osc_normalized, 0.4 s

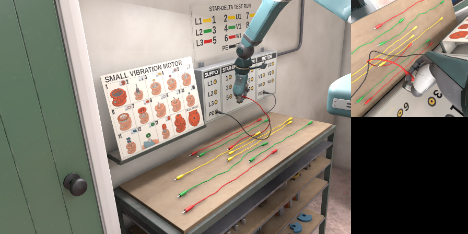R 607 -69 1077, 25 -61 -76, 1 78 -62, 0, tips 18 36 106, 19 57 108, 6 45 63. Camera -183 1025 1472, 72 -61 -33, -66 -74 -9

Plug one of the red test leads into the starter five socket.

[0.171, 0.005, -0.022, -0.002, 0.006, 0.009, 1.00, 0.000, 0.000, 0.000, 0.000, 0.000, 0.000, 0.000, 0.000, 0.000]
